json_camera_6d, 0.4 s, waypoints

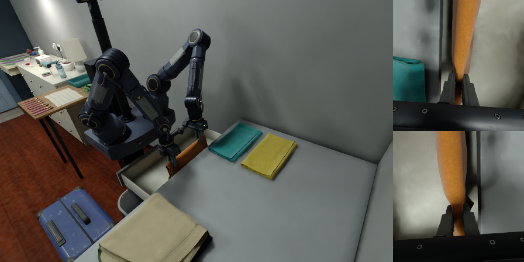R -116 162 1052, 16 84 52, 75 24 -62, 14. L 17 45 1166, 16 84 52, -75 -24 62, 10. Base. Camera 1600, -8 -81 -58
{"right": {"position": [-0.116, 0.162, 1.052], "rotation": [0.647, -0.482, 0.590, 0.746, 0.243, -0.620], "gripper": 0.014}, "left": {"position": [0.017, 0.045, 1.166], "rotation": [-0.645, 0.482, -0.593, -0.748, -0.240, 0.619], "gripper": 0.010}, "base": [0.000, 0.000, 0.000]}

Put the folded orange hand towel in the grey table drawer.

{"right": {"position": [-0.177, 0.189, 1.139], "rotation": [0.648, -0.479, 0.592, 0.760, 0.349, -0.548], "gripper": 0.010}, "left": {"position": [-0.052, 0.075, 1.266], "rotation": [-0.646, 0.484, -0.591, -0.761, -0.346, 0.549], "gripper": 0.008}, "base": [0.000, 0.000, 0.000]}
